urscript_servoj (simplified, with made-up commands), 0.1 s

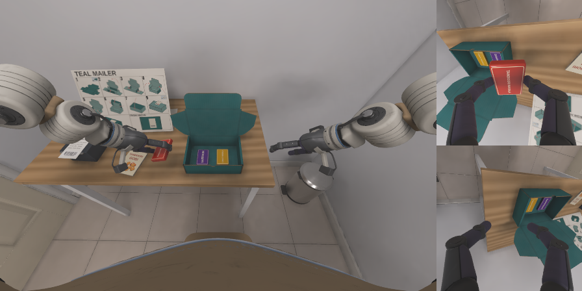R joints 104 60 -102 133 -56 -9 68, 376 -215 1041, 36 39 -85, -13 92 37, 65, tips 0 -41 146, 0 41 146. L joints 104 53 -102 132 -58 -12 74, 384 198 1037, 36 -36 -86, 11 93 -34, 49, tips 0 32 146, 0 -33 147. Torso joints 571. Base. Head 0 52. Camera 92 1 1433, 62 0 -79, 0 -100 0
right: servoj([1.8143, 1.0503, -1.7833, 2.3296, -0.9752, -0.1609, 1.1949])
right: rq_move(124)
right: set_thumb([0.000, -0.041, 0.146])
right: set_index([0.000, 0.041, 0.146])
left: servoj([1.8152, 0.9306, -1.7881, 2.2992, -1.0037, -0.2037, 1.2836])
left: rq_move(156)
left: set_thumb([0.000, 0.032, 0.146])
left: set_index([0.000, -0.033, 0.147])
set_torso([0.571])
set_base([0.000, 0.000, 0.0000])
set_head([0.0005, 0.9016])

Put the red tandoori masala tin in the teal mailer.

right: servoj([1.8140, 1.0512, -1.7833, 2.3295, -0.9746, -0.1605, 1.1938])
right: set_thumb([0.000, -0.042, 0.146])
right: set_index([0.000, 0.040, 0.146])
left: servoj([1.8074, 0.6454, -1.7927, 2.1812, -1.0910, -0.2602, 1.4629])
left: rq_move(185)
left: set_thumb([0.000, 0.015, 0.141])
left: set_index([0.000, -0.006, 0.139])
set_base([0.000, 0.000, 0.0003])
